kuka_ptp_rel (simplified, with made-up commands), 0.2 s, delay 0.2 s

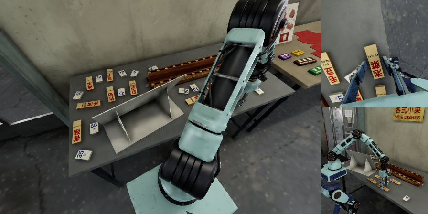R joints 57 46 -18 88 18 48 13, 231 -521 841, 1 0 -100, -100 9 -1, 58. Torso joints 331. Base. Camera -15 99 1459, 53 -29 -80, -48 -88 0

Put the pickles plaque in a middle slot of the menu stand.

PTP_REL {A1 0.07, A2 0.50, A3 0.16, A4 0.07, A5 0.16, A6 -0.56, A7 -0.09}
